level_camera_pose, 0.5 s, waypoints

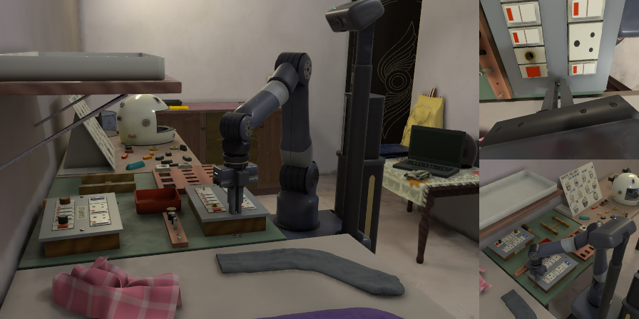R -6 416 1102, 0 100 0, 87 0 49, 8. Base. Camera 462, 0 25 97, 100 -1 0
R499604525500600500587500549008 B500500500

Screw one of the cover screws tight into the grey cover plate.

R499604525500600500578500437000
